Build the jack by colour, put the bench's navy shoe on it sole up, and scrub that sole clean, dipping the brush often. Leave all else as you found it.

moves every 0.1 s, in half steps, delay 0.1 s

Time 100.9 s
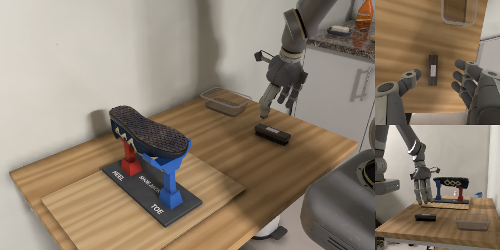C530 R566622485494597523568487572071t500452675i530546678m500546678r470545678e585487399

R498548507469500491500t500505500i500495500m500495500r500495500
R498558507469500491500t500505500i500495500m500495500r500495500
R498564504478500494500i500495500m500495500r500495500
R498564501488500497500t500505500i500495500m500495500r500495500
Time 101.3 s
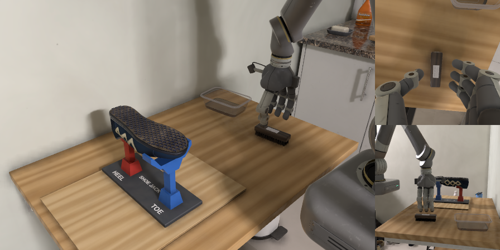C530 R565634486500600502567499574060t500457675i530540678m500540678r470540678e577495416

R502548499t500504500i500495500m500495500r500495500
R500530500t500504500i500495500m500495500r500495500
R500512500t500504500i500495500m500495500r500495500
Rt500504500i500495500m500495500r500495500
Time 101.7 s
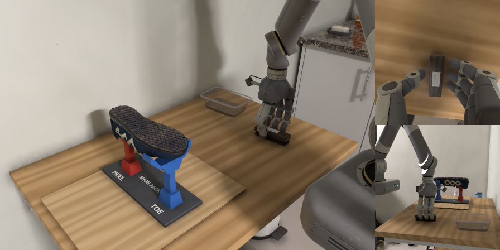C530 R565642486500600500568500574050t500461676i530534678m500534678r470534678e575499421

Rt500504500i500495500m500495500r500495500
Rt500504500i500496500m500495500r500495500
Rt500504500i500496500m500495500r500495500
Rt500504500i500496500m500495500r500495500
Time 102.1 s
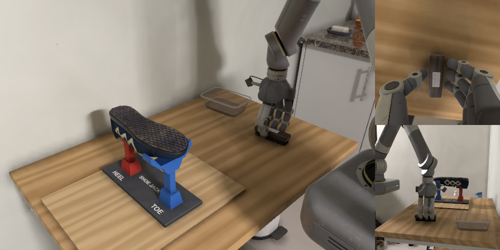C530 R565642486500600500568500574040t500465676i530529678m500528678r470528678e575499421

Rt500504500i500496500m500495500r500495500
Rt500504500i500496500m500495500r500495500
Rt500504500i500496500m500495500r500495500
Rt500499500i500496500m500495500r500495500
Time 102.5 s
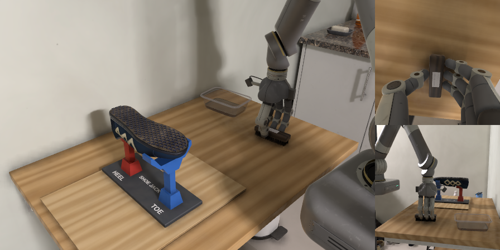C530 R565642486500600500568500574031t500469676i530524678m500523678r470523678e575499421

Ri500496500m500500499r500500499
Rt500501500i500501500m500499500r500499500
Rt500512497i500498499m500495498r500495498
Rt500521494i500493498m500490497r500489497
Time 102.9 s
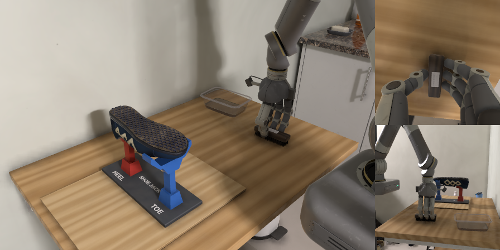C530 R565642486500600500568500574031t500468676i530523678m500522678r470522678e575499421

R500496500t500526490i500487495m500486495r500487495
R498476504501500502500t500524491r500487495
R491454511504500502500m500485495r500486495
R477448537515500504500i500487496
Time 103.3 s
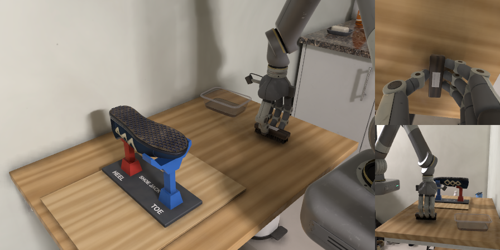C530 R564637487499600501568500574028t500471675i530523677m500522678r470521678e576497418

R462454563525498507500
R452462577530498510500
R450466581531500512500
R447468583528500514500
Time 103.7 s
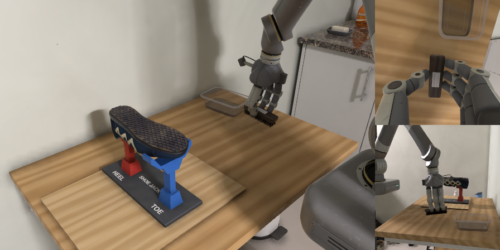C530 R555628504492597522568489573028t500471675i530523678m500522678r470521678e576495415

R447468583523498515500
R452468587515498521500
R452468587509496526500
R454470586504496526500
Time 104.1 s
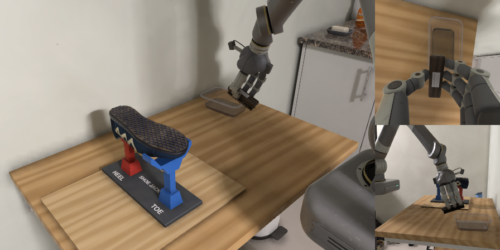C530 R543621522478592533568490573028t500471675i530523678m500522678r470521678e578499422

R455470580503496525500
R463474564503496520500
R474482546502496516500
R486492525503498510500
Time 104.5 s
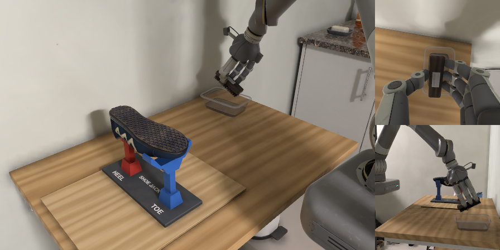C530 R534615537464588533566499575028t500471675i530523678m500522678r470521678e582505432

hold
R500498500
hold
R500504500
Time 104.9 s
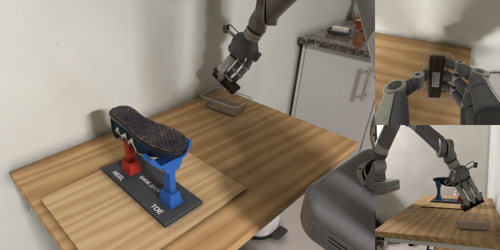C530 R534615538463587534566500575028t500471675i530523678m500522678r470521678e583505432

R498522501
R497544502
R497564502498500501500
R498570501
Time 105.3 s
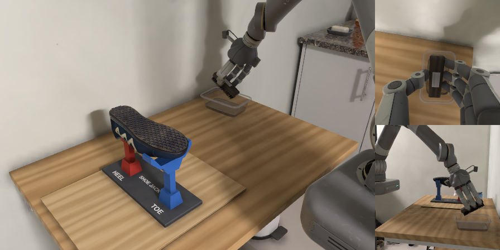C530 R533624538462587533566500575028t500471675i530523678m500522678r470521678e583509437

R501560502
R500544500
R499522498
hold
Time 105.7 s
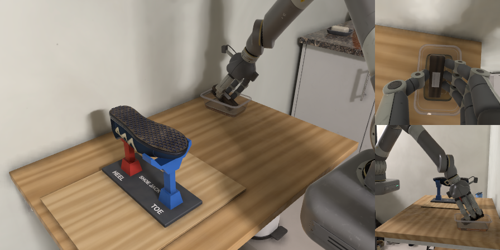C530 R533634538462587533566500575028t500471675i530523678m500522678r470521678e584513441

hold
hold
hold
R500472500
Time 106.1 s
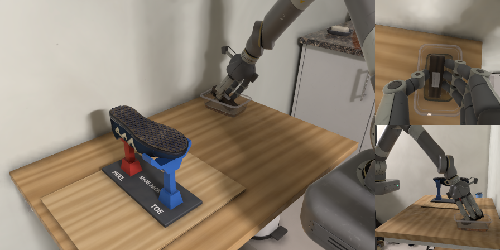C530 R533634538462587533566500575028t500471675i530523678m500522678r470521678e584513441

R499444498
R497420485499504498500
R490414470496506498500
R480422443493512498500
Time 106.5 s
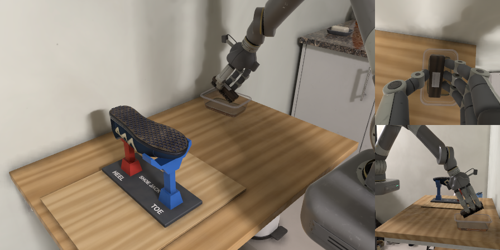C530 R532618535463587533568501573028t500471675i530523678m500522678r470521678e582505432

R471440417490516497500
R465452404489518495500
R466458403489520495500
R467462400489520495500
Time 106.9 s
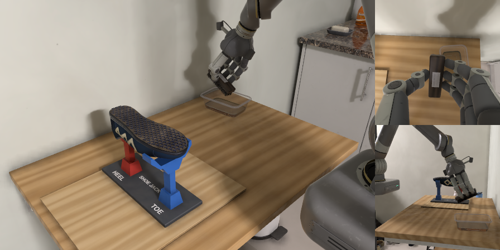C530 R525607516470590532578504563028t500471675i530523678m500522678r470521678e576495414

R467466400489520495500
R466470399486522495500
R466472399486522495500
R466472399488520494500
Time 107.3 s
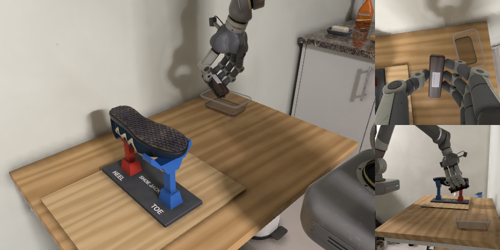C530 R518599494477593529587506549028t500471675i530523678m500522678r470521678e575488397

R466472399488520494500
R466472399488520497500
R465474397488520497500
R465474397488520494500
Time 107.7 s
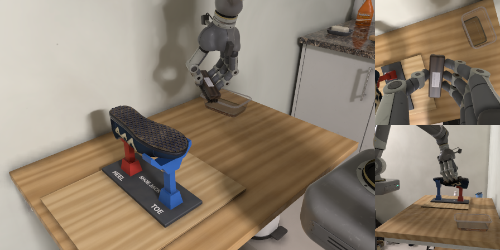C530 R511593472483596524593508535028t500471675i530523678m500522678r470521678e580485386

R465476397488520494500
R465478397486522495500
R465478397488522497500
R463480398488520497500
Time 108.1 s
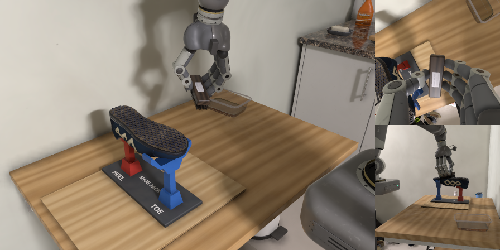C530 R503588449490598518598507518028t500471675i530523678m500522678r470521678e583484380

R465480397486520495500
R465480397486520495500
R465484397489520495500
R463488396489522495500
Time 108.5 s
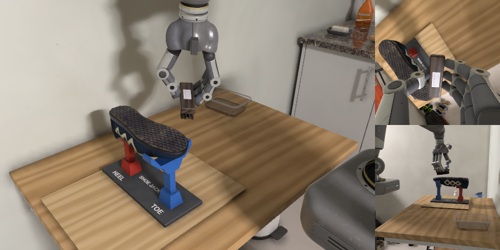C530 R496584426495599511600505502028t500471675i530523678m500522678r470521678e583484377

R465490397488522497500
R466494399488520497500
R469498406488518497500
R473500423490514497500
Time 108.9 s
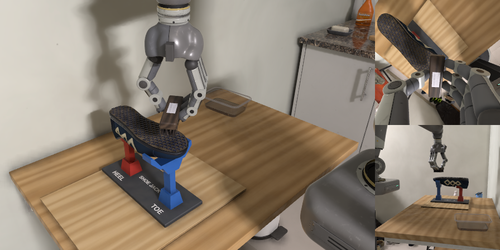C530 R489582404499600504599502486028t500471675i530523678m500522678r470521678e580484376

R480500445493510498500
R492500471494506499500
hold
R501498502
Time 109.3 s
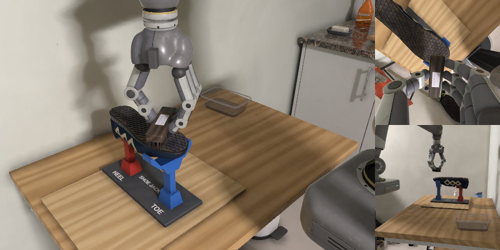C530 R486582397500600500598500481028t500471675i530523678m500522678r470521678e578484376

hold
R503502500501500502500
R521510505506500505500
R543520508510500510500
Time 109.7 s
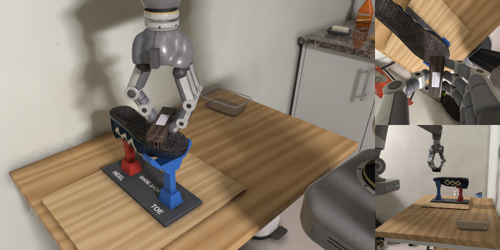C530 R488583397498600502598502481028t500471675i530523678m500522678r470521678e581484375

R556530509513500511500
R553540508514502512500
R534548505511500509500
R518546501506500505500
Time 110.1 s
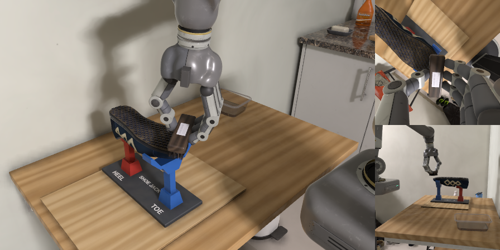C530 R498592399490599511598512481028t500471675i530523678m500522678r470521678e592483372

R506532501
R496514505
R464498532
R430490564496500495500
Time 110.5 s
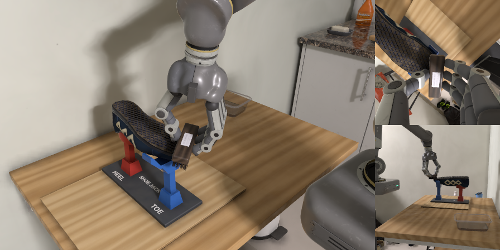C530 R496595402489599512597513481028t500471675i530523678m500522678r470521678e589483373

R410488583490500490500
R406492588486500488500
R410496588489500491500
R422498579
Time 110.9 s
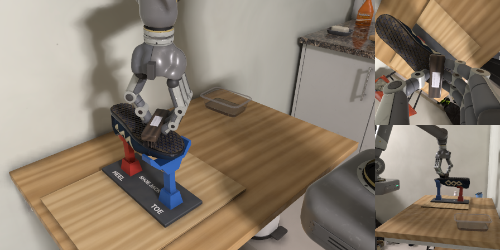C530 R476593419497600503598504481028t500471675i530523678m500522678r470521678e565489383

R454500549
R486500518
hold
hold
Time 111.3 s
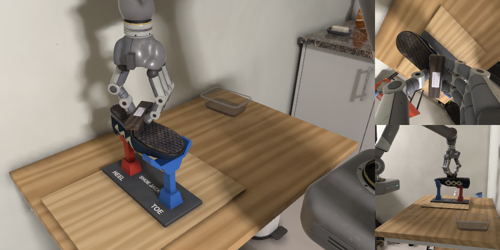C530 R471593425497600503598504481028t500471675i530523678m500522678r470521678e558491386

R536496464500500500500
R573492427
R591496411506500505500
R587506416515500511500
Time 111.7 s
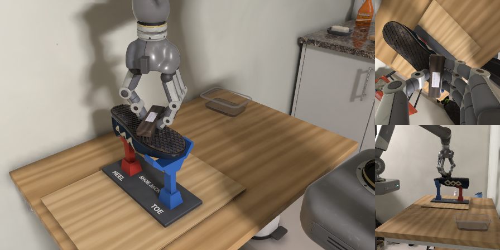C530 R483592413495600505598506481028t500471675i530523678m500522678r470521678e573486379

R587520416515500511500
R589530415508500507500
R537520466
R461498538t500522492m500484494r500485495
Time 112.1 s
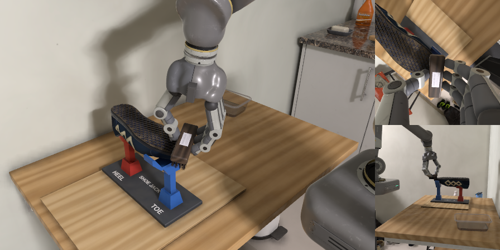C530 R499596399488598513597514482028t500471675i530523678m500522678r470521678e592483372

R413486581494500492500
R404490592485500486500
R404496592485500486500
R405498594
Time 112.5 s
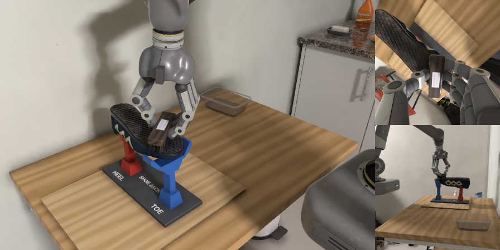C530 R480593416496600504598505481028t500470675i530522678m500522678r470521678e568487381

R430500574
R468502538
R491502511
hold
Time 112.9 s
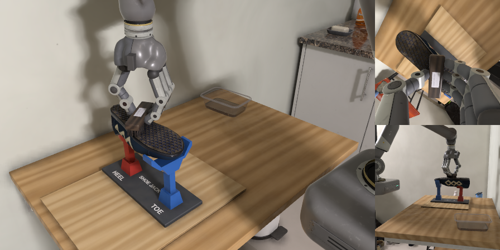C530 R471593425497600504598504481028t500470675i530522678m500521678r470521678e559491386

hold
hold
R535496467499500498500
R573492430
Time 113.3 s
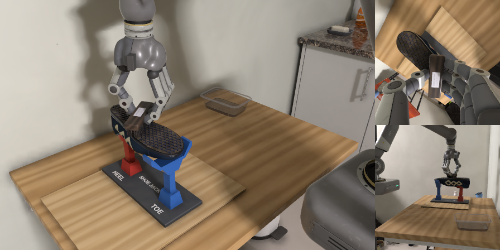C530 R473593423497600503598503481028t500470675i530522678m500521678r470520678e562490384

R594496412506500505500
R592506416515500514500
R591522414514500512500
R587532416506500505500
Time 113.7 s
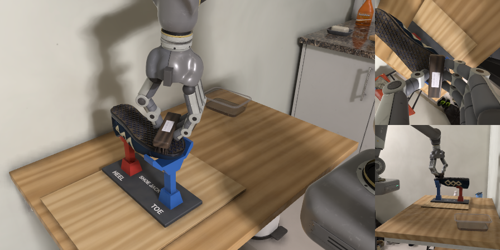C530 R493594404489599511597513482028t500470675i530522678m500521678r470520678e587483374

R530518473503500500500
R456498545
R410488583490500490500
R404490592483502483500
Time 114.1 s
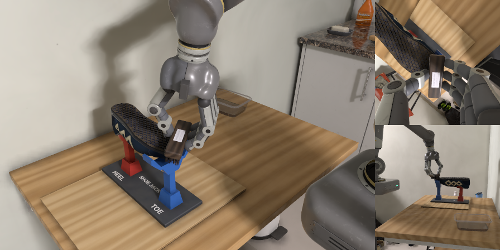C530 R489594407490599510598511482028t500470675i530522678m500521678r470521678e582484376

R407496593486502488500
R408500592494500495500
R457496546
R527492476499500498500
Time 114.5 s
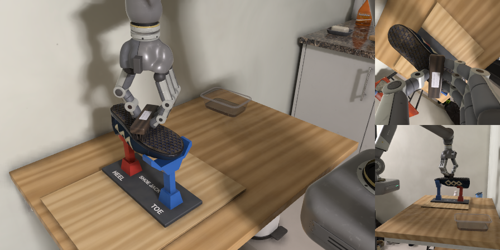C530 R473593423497600503598503481028t500470675i530522678m500521678r470520678e561490384

R577492426505500504500
R592502413514500512500
R594516414515500514500
R594530414510500507500
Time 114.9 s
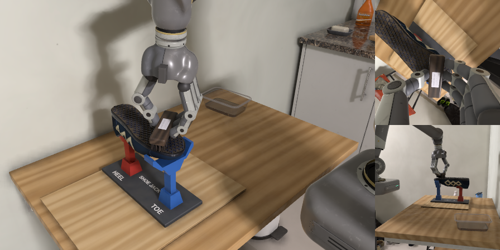C530 R491594405490599510598512481028t500470675i530522678m500521678r470520678e584483375

R555526447505500504500
R483504517
R426492569494500492500
R406490588485500486500
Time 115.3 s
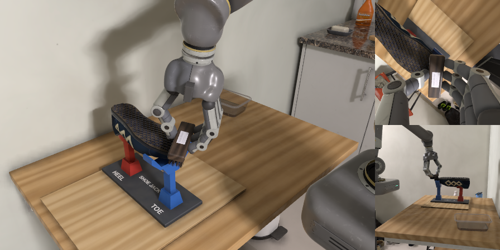C530 R491595405489599512597513482028t500470675i530522678m500521678r470520678e584483375

R405494594484502485500
R406498596
R431498572498500497500
R500494503499500498500
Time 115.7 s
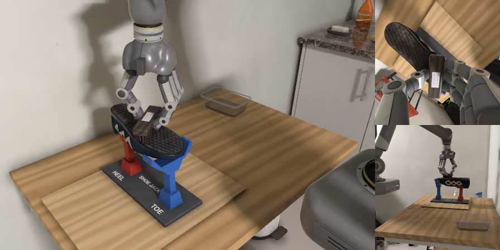C530 R473593423497600504598503481028t500470675i530522678m500521677r470520678e561490384

R562492442501500502500
R591498414510500510500
R594508414516500515500
R592524416513500511500
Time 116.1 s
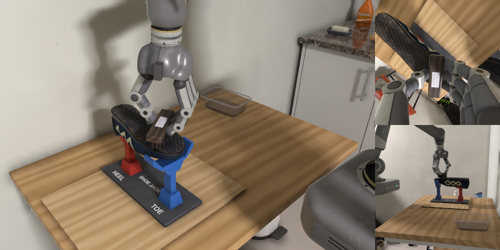C530 R489593407491599510598511481028t500470675i530522678m500521677r470520678e582484375

R577532426505500504500
R513514488502500499500
R445494553
R409490586490500490500
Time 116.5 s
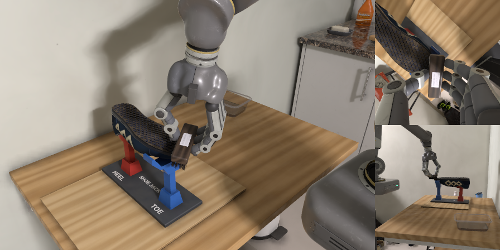C530 R493595403488598513597514482028t500470675i530522678m500521677r470520678e587483374

R406492591483500483500
R407496593486500488500
R408500592
R442502562
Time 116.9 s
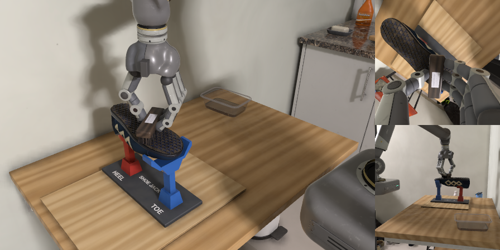C530 R473593422497600504598504481028t500470675i530522678m500521677r470520678e562490384

R477504527
R496504508
hold
R499502506
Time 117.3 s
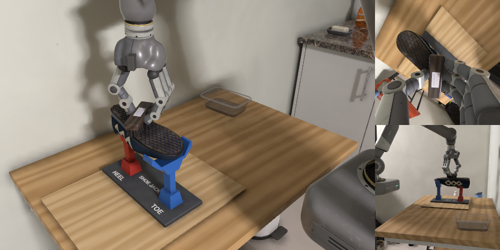C530 R471593425496600504598504481028t500470675i530522678m500521677r470520677e559491386

R501486509
R507466517503498500500
R522470541506490501500
R540492568508482501500
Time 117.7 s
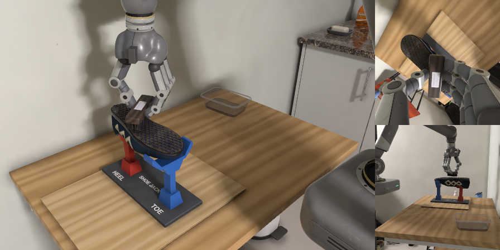C530 R473588430496600506599505485028t500470675i530522678m500521677r470520678e562490386

R547514585510480503500
R548520586512478503500
R551522587512476503500
R549522588511478502500
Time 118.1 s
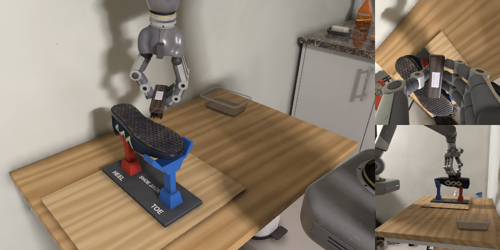C530 R483592449492599513600508502028t500470675i530522678m500521677r470520678e566489388

R550522589511478502500
R549522588512478503500
R550522585512478503500
R549522588512478503500
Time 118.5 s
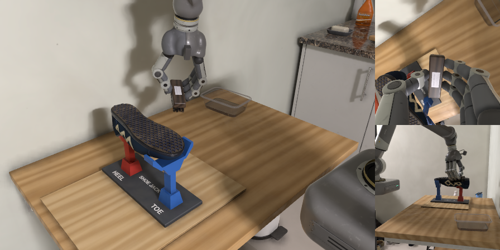C530 R494597468487597520598509520028t500470675i530522678m500521677r470520678e569489393

R549524588512478503500
R551522587512478503500
R551520587512478503500
R549522588511478502500
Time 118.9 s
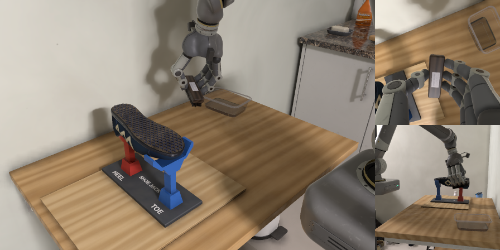C530 R505602488481595525592509537028t500470675i530522678m500521677r470520678e571491400

R549522588511478502500
R549522588512478503500
R551522587512478503500
R549522588512478503500e533522562
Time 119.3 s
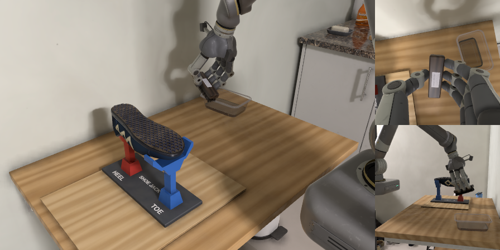C530 R516607508475592529584506553028t500470675i530522678m500521677r470520678e574494412

R549522588512478503500
R550522589512478503500
R547520585511478505500
R546520580511478505500
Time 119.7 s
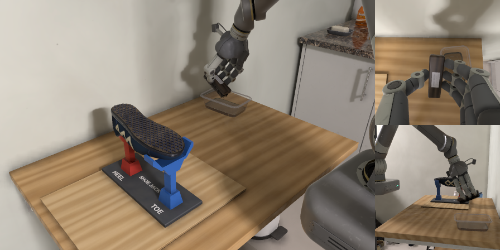C530 R526612527468589532574503567028t500470675i530522678m500521677r470520678e582501426

R540516568511482505500
R528512549508488504500
R513506528504494502500
hold
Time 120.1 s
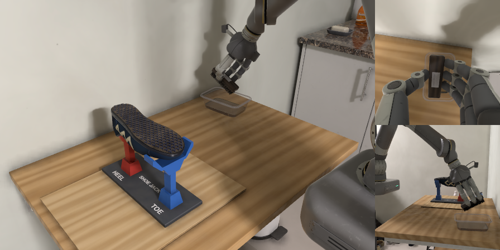C530 R533615539462587533567501574028t500470675i530522678m500521677r470520678e589506435

hold
hold
R502522499502500499500
R502546499
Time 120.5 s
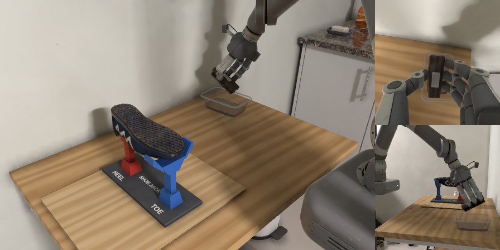C530 R533617539463586534567500574028t500470675i530522678m500521677r470520678e589507435

R499564498
R500568500
R502560499
R502544499
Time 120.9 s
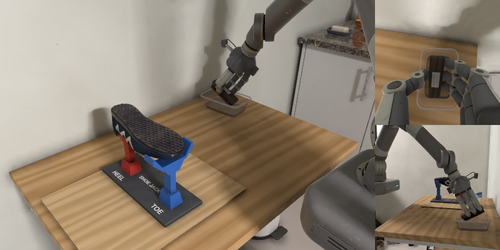C530 R533631539463587534567500574028t500470675i530522678m500521677r470520678e589512441

R499522498
hold
R500498500
hold
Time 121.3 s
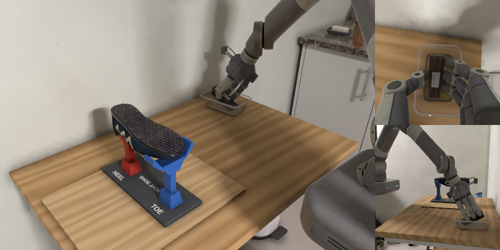C530 R533634538463586534567500574028t500470675i530522678m500521677r470520678e589514443

R500494500
R500472500
R500446497
R497422485497502500500
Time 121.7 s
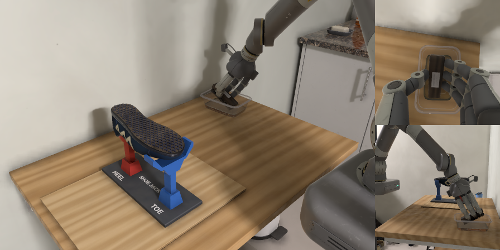C530 R533628538463586534567499574028t500470675i530522678m500521677r470520678e589511440

R489412468496506498500
R479424441493512498500
R471442417490516497500
R467454408489518495500
